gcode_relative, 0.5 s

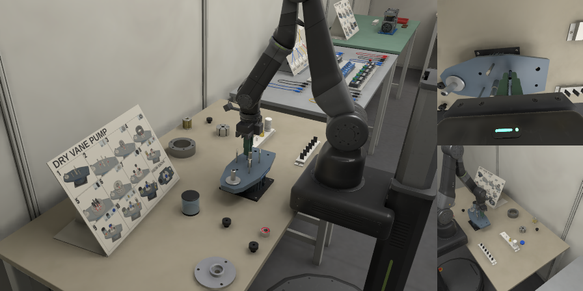R 371 11 114, 0 0 -100, 1 -100 0, 6. Base. Camera -133 1116 799, 43 -76 -48, -87 -50 1

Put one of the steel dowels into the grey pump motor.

G91 G1 X-0.2 Y-0.5 Z-12.4 A0.0 B0.0 C0.0 S0.0
